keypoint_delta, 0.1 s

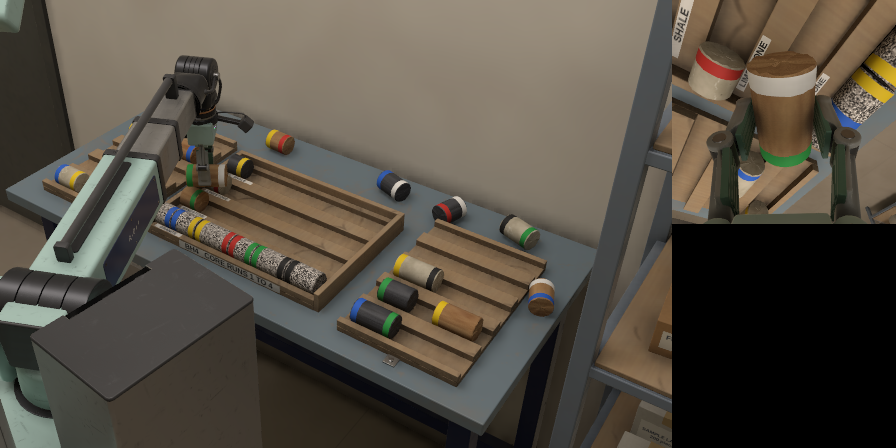R -263 998 1521, 0 100 0, 0 0 -100, 47. Base. Camera 1082, 1 60 80, 100 -1 0

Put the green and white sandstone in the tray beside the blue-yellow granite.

R522508474524499483475499518 B500500500
